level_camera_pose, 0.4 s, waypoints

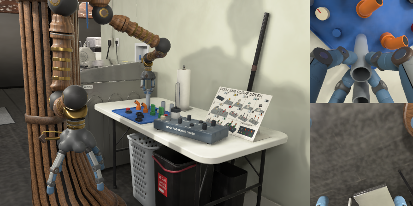R -259 454 902, 0 100 0, 58 0 82, 195, tips 0 -110 179, 109 0 179, 0 109 179, -109 0 179. L -53 385 2321, 0 100 -1, -76 -1 -65, 25, tips 0 22 178, 23 0 178, 0 -23 178, -22 0 178. Base. Camera 547, 0 20 98, 100 -2 0
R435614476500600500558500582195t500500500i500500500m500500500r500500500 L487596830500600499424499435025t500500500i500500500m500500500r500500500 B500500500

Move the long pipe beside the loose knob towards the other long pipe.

L487597830500600499424499435013t500501500i501500500m500499500r499500500
